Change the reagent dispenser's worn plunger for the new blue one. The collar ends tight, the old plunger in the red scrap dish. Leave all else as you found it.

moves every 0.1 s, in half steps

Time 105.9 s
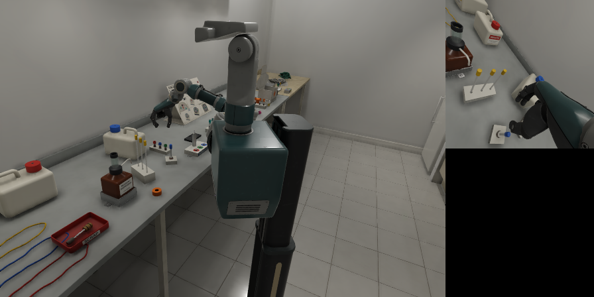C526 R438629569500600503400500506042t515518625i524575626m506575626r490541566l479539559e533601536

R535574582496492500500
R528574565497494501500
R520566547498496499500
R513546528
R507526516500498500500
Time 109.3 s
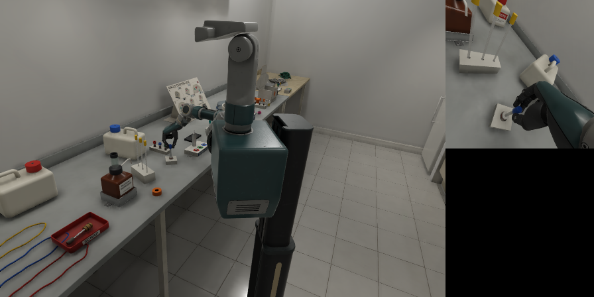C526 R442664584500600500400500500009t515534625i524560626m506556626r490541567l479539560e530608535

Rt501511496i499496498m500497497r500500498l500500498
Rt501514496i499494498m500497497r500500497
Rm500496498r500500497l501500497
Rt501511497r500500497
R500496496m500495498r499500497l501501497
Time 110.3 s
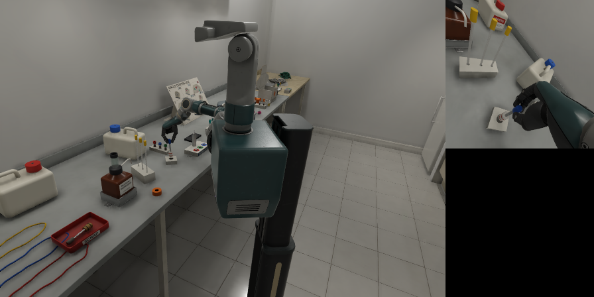C526 R442654582500600500400500500006t515537624i525560625m506556625r490541558l479540553e531606535

R478406453e499488504
R472400440t501512496i498493498r500501498l500501499
R470398435t501514495i498492497m499494497l500501499
R469398432t502515495i498491497r500501499l500501499
R469398432l500501499
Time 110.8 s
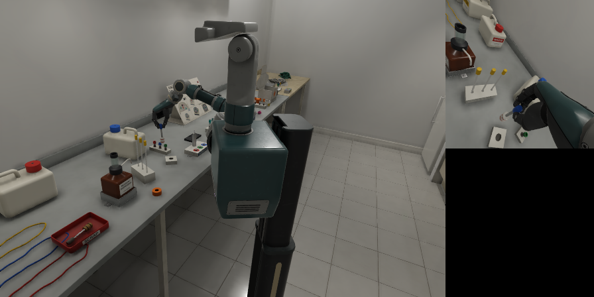C526 R434626566500600501400500500005t515538624i524560625m505555625r490542556l478541551e530601536

R467400431e466482510
R464404428e457482511
R460412420e451480511
R459422411
R456440403
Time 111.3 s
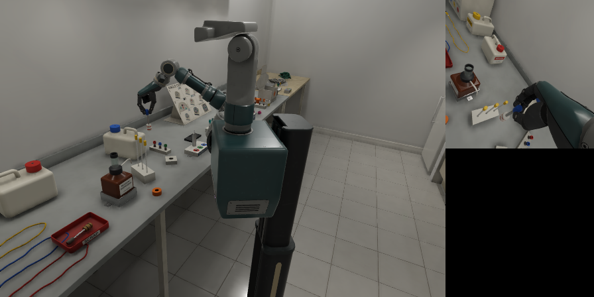C526 R423603545500600501400500500005t515538624i524560625m505555624r490543556l478542551e519595539

R453462396
R448484390
R447498387
R448506385
R449506388499502502500
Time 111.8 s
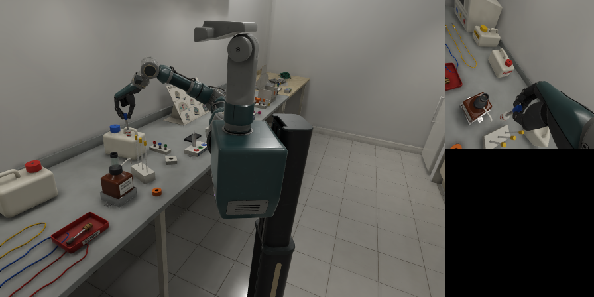C526 R409600515500600501400500500005t515538624i524560625m505555624r490543556l478542551e504588540

R454506398
R462506415
R475504439i497490496
R487502463
R496500481
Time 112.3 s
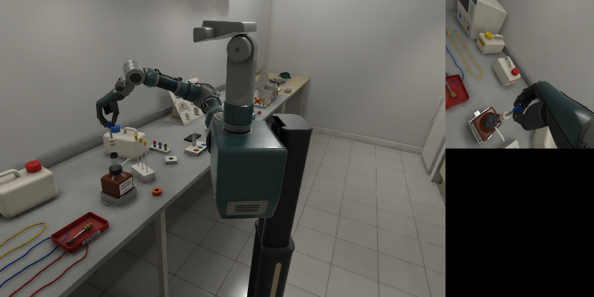C526 R400602498500600501400500501005t515538624i523560625m505555624r490543556l478542551e491583538

Rm501496499
hold
hold
Rt501512496i499490497m500497498
Rt500509497i499491498m500498499
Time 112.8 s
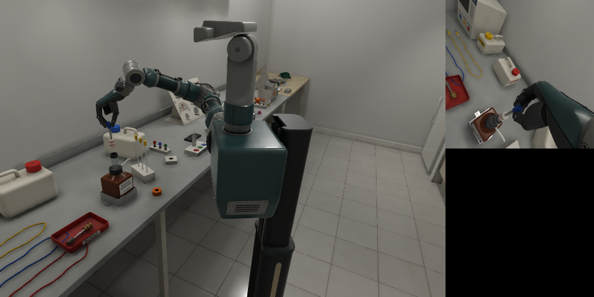C526 R400602498500600501400500501005t516538624i524561625m506555625r490543556l478542551e491583538

hold
hold
Rt501510497i498492497
hold
hold
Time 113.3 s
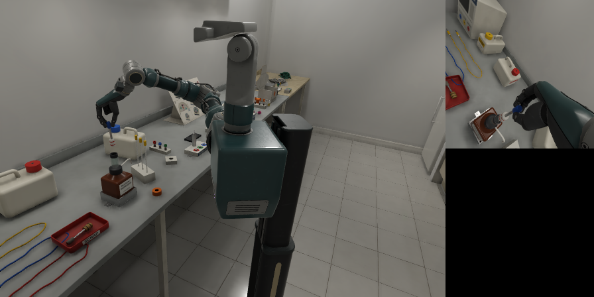C526 R400602498500600500400500501006t515537624i524560626m506556625r490543556l478542551e491583538

hold
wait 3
R505502498
R504508500499500502500
R506516502500500506500
R506522502499500508500
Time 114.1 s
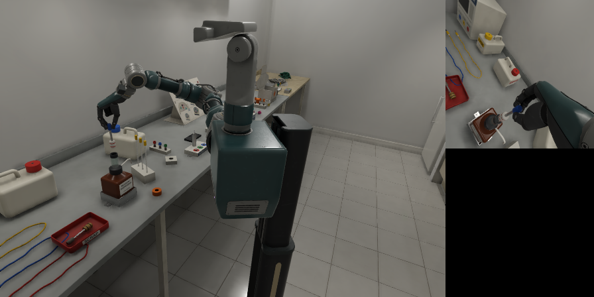C526 R401605499497600500400497501006t515537624i524560625m506556625r490543556l478542551e493584538

R506524500500500506500
R506522500499500504500
R504514500
R503508499
hold
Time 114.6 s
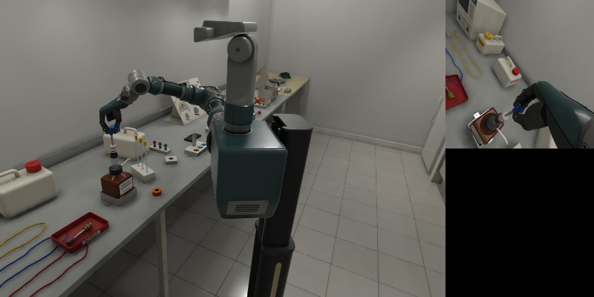C526 R401609499495600499400495501006t515537624i524560625m506556625r490543556l478542551e497585539

hold
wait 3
R501500498
R501502498
R501508498
R500512500
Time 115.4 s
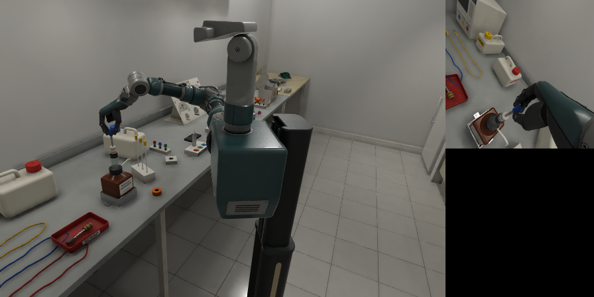C526 R401611499495600499400495501006t515537624i524560625m506556625r490543556l478542551e497585539

R501518498
R503524499
R503530497
R503536497
R503538497t502510497
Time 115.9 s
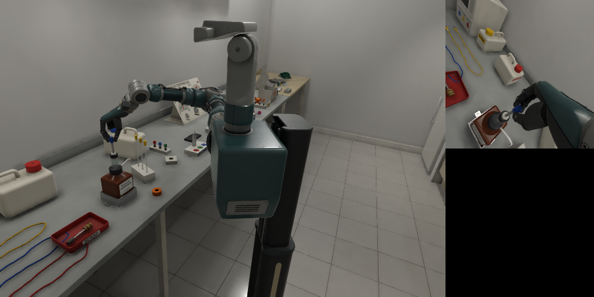C526 R401618499495600499400495501006t515537624i524560625m506556625r490543556l478542551e498586539

R503536499
R503532499
R503528499
R503520497
R503512497
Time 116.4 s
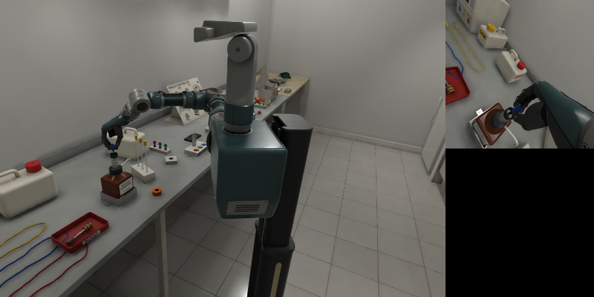C526 R401626499494600499400494501006t515537624i524560625m506555625r490543556l478542551e500586539

hold
Rt502512496i498491497
R501504498t502513496m500497499
Rt503515495i498490496
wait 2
Rt501507498i499495498m500498499
R501500498500498500500t500499500i500500501m500499500
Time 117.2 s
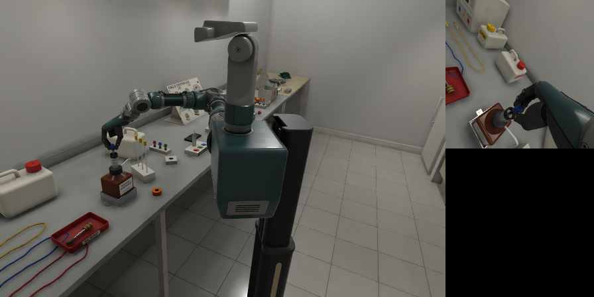C526 R401626499494600499400494501006t515537624i524561625m506555625r490543556l478542551e500586539

R501498498i500501500m500501500
R501496498t500498500i500501500m500502500
R503486497t500498500i500502500m500503500
R506472496502498501500t500498500i500502500m500504500
R519458501502490501500t500492500i500508500m500510500r500500503l500499503
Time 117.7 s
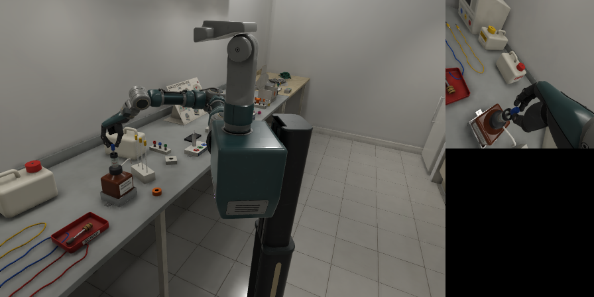C526 R401623499494600500400494499013t515533625i524564626m506559625r490543556l478542551e500586539

R538454506501482498500t500487500i500513500m500515501r500499504
R563474514500468496500t500483500i500516500m500517501r500497504l501498506
R583502517501456496500t500482500i500517500m500517500r500499505l501499503
R593526521501452496500t500485500i500514500m500514500l500500503e592544495
R593542521501452496500i500507500r500500504l500500502e590552490
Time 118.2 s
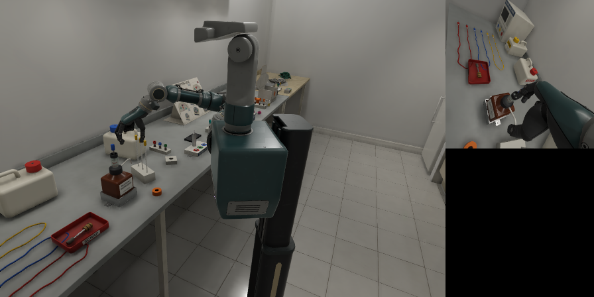C526 R419621504497600500405497469059t515511625i524586626m506583626r490541563l478540557e517591540

R585562518501454496500i500501500m500504500r500500502
R576580515501458496500r500500502
R558596512501468496500l501500501
R539606509501478498500e537514489
R526612504501486498500e520514493
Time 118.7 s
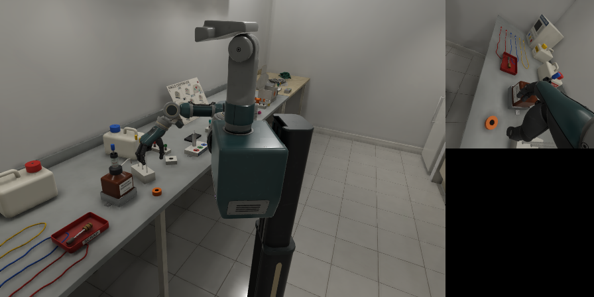C526 R437646508499600500422499438066t515507625i524588626m507587626r490541566l479540559e534597536

R516610502500492500500l500499501e503508497
R511596500502494501500e497500501
R506578500e490502503
R504554500e489504502
R504532500501498498500e493504502
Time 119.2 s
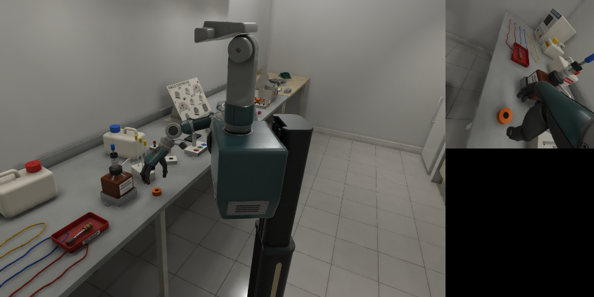C526 R439668508500600500424500435066t515507625i524588626m507587626r490541566l479539560e534598536

R503514497
R501504498500500500500
R499498497
hold
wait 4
R499500497
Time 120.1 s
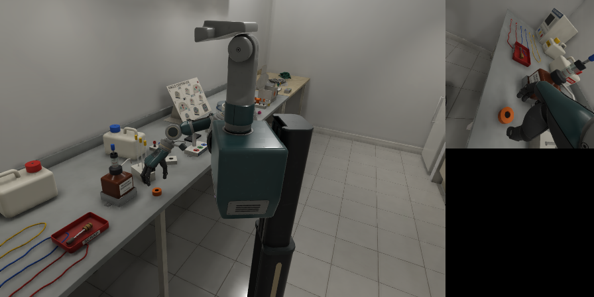C526 R439669508500600500424500435066t515507625i524588626m507587626r490541566l479539560e533598536

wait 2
R501498498
hold
R501500498t500502500m500497500
R501508498t500504500i500497500m500495500
R501518498m500495500
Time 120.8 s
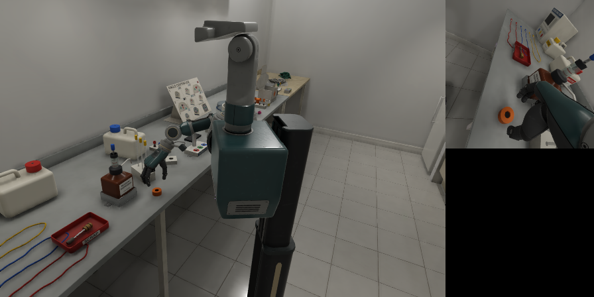C526 R439670508500600500424500435061t515509625i524586626m506583626r490541566l479539560e532598536

R501532496t500504500i500497500
R501544496i500497500
R501548498i500497500
R501542498t500503499i499499499m500498499e476488508
R501530498t499500500i500499500m500500499e476482508
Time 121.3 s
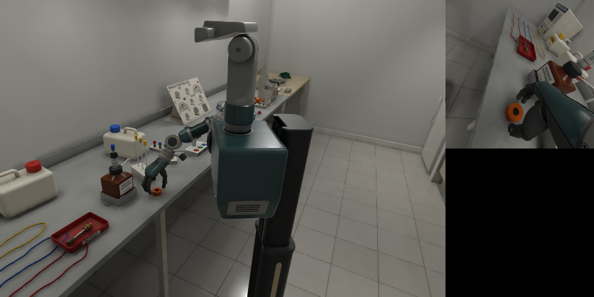C526 R439682508500600500424500435053t515513624i524582625m506581625r490541566l479539560e527597538

R501518498i500499500e483490504
R501506498t500499500m500501500e495494502
hold
hold
R501500496
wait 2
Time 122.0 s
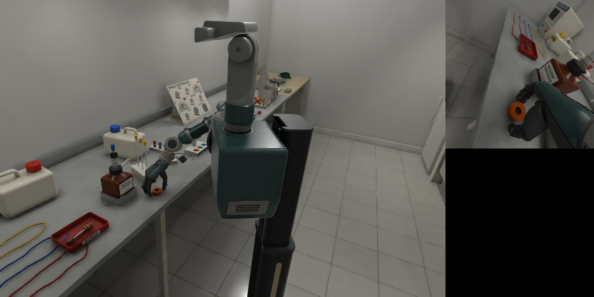C526 R439683508500600500424500435054t515512624i524581626m506581625r490541566l479539560e525595538

hold
Rt500506500i500494500m500495500
R501498496500498500500t500511500i500489500m500489500e493494502
Rt500503500i500499500m500499500e495490502
Rt500509499i499497499m500497499r500500499l500501498
R501500498t500502500i500496500m500496500r500499500l501500500
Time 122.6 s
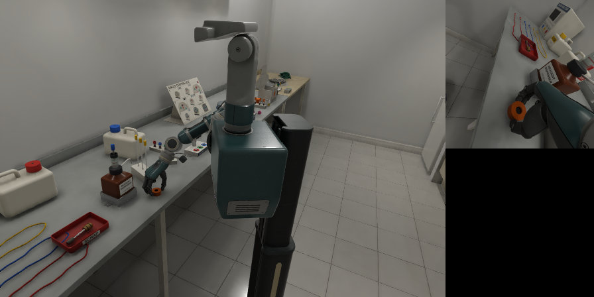C526 R439683508500600500425500434040t515520624i524575625m506576625r490541566l479539559e524593539

Rt500503500i500495500m500496501r500500501
Ri500499500m500501500r500500501l500500501
Rt501511498i499498499m500499499r500500498l500501498
Rt502517496i499495498m500495498r500500497l500500497
Rt501511498i500496499m500496499r500500497l501500497
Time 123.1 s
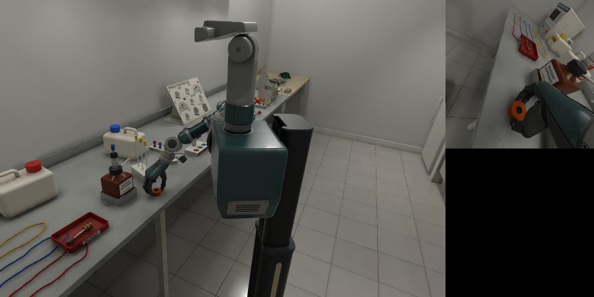C526 R439683508500600500425500434036t515523624i523574625m507574625r490540564l479539558e524593539

Rt501510498i500493499m500494499r500500497l501500498
R501496498r500500497l501500498
R501486498r500500497l500500498
R501470496500498500500i499494499r500500497l500500498
R495436496500490500500
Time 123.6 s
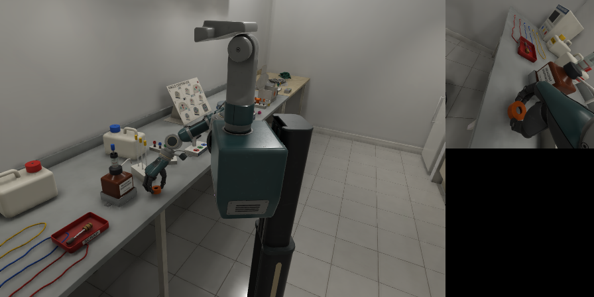C526 R439679508500600500426500433035t515523624i524573625m507574625r491540559l479539554e526593538

R487406495500480500500r500501497l500501498
R481386493500470500500t501512498
R476378491500464500500t501513497i499493499m499493498r499501498l500501498
R473374492500460500500t501515497i499492499r499501499l500501499
R473376492501458498500t501516497m500492498
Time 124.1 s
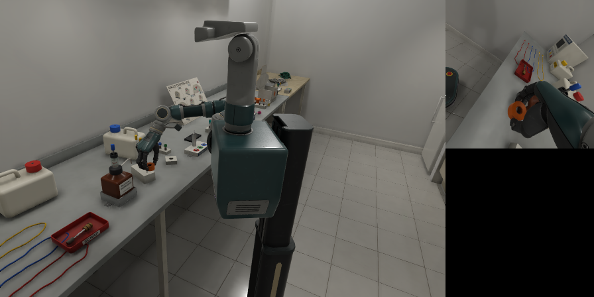C526 R433647507499600500450500413035t515523624i524573625m506574625r490541557l478541551e524592539

R469378490501450498500t501517496i499491498r500502499l500501499
R462380487500440500500m500491498
R454394486498430499500
R449414487501422498500
R448436484501418498500
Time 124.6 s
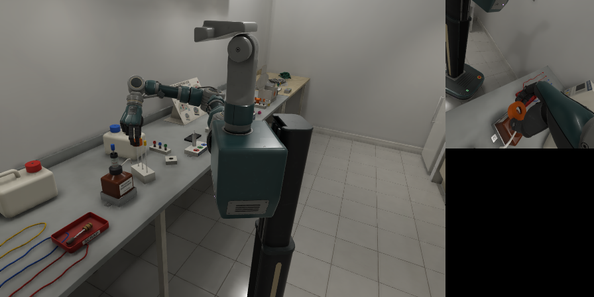C526 R423621505499600500503500400035t515523624i524572625m506573625r490543556l478542551e497586539

R449454482501418498500e374458466
R450472485501418498500e386458458
R454482486502420501500e392462452
R462490487500434500500e421458454
R472492489500448500500e444438457
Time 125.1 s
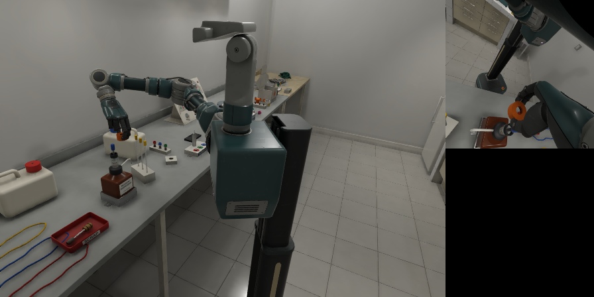C526 R409614501500600499572499431035t515523624i524572625m506573625r490543556l478542551e468575528

R477492493502454501500t502511498i499494499m500494498e454428454
R475492492502454501500e453426445
R469492490502448501500e448424430
R469492492502448501500e451434427
R479492494502460501500t501514497i499493499e463458445
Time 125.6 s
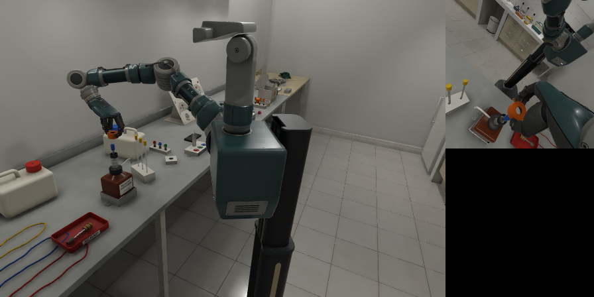C526 R401612499500600499594500466035t516523624i523573625m507573625r490543556l478542551e455555512

R491496496500476500500t501512497i499494499e480482469
hold
Rt500512497
hold
R501498496
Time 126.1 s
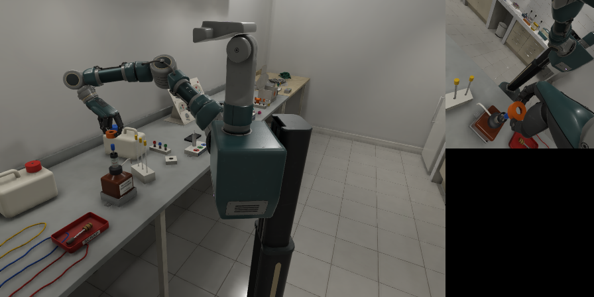C526 R400612499500600499597500476035t515523624i523573625m507573625r490543556l478542551e453552509

hold
hold
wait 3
R505500498
hold
R505498498
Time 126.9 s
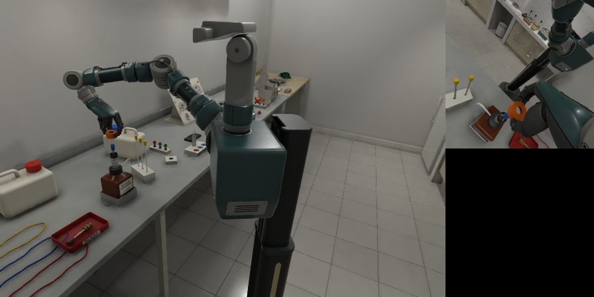C526 R400612499500600499597500476035t515523624i523573625m507573625r490543556l478542551e453552509

hold
hold
R503506497
R503514497
R501526496e494528510
R501534496e492538514
